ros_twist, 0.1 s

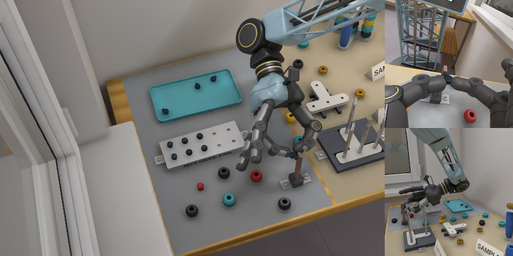R 501 206 873, -95 1 -32, -6 97 21, 7, tips 0 -16 158, 30 95 177, 0 14 162, -30 105 172. Base. Camera -47 462 1715, 62 -6 -78, -19 -98 -8

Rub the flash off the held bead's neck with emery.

twist: {linear: {x: -0.003, y: -0.001, z: -0.097}, angular: {x: 0.00, y: 0.00, z: 0.00}}
gripper: {position: 0.000}
thumb: {thumb_x: 0.000, thumb_y: 0.000, thumb_z: 0.000}
index: {index_x: 0.000, index_y: 0.000, index_z: 0.000}
middle: {middle_x: 0.000, middle_y: 0.000, middle_z: 0.000}
ring: {ring_x: 0.000, ring_y: 0.000, ring_z: 0.000}
cmd_vel: {linear: {x: 0.000, y: 0.000}, angular: {z: 0.00}}
